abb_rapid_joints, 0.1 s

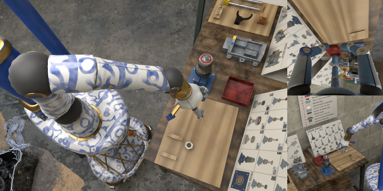R joints 6 14 46 118 -18 30 -88, 439 277 166, 30 25 -92, -74 67 -6, 37, tips 0 -27 147, 23 13 146, -23 13 147. Torso joints 504. Base. Camera 511 -14 919, -32 27 -91, 83 55 -13
MoveAbsJ [6.0,13.9,46.1,118.3,-17.6,29.9,-88.0], vmax, fine, tool0;
g_MoveTo 37.2;
Set_thumb [0.0,-27.1,147.0];
Set_index [22.8,12.9,146.3];
Set_middle [-23.0,13.2,146.6];
Set_torso [504.4];
Set_base [0.0,0.0,0.0];

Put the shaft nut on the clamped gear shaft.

MoveAbsJ [8.5,18.4,43.2,118.5,-19.2,31.2,-90.8], vmax, fine, tool0;
g_MoveTo 39.6;
Set_thumb [0.0,-27.7,147.3];
Set_index [24.0,13.7,146.8];
Set_middle [-24.5,13.8,147.1];
Set_base [0.1,0.1,0.0];
